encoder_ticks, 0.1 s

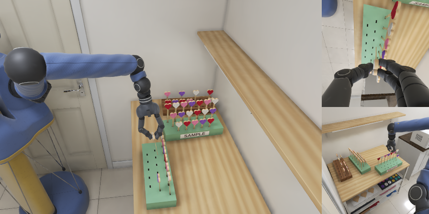R joints 36 139 -56 115 -73 13 133, 175 -909 313, -13 -27 -95, 64 -76 13, 7, tips 0 -15 177, 15 15 178, -15 14 178. Torso joints 698. Base. Camera -531 -1324 1119, 70 37 -61, 47 -88 0
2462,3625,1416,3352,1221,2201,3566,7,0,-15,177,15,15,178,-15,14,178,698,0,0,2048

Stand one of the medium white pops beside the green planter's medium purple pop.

2490,3622,1347,3335,1245,2172,3556,0,0,-7,174,15,8,175,-15,6,175,698,0,0,2048
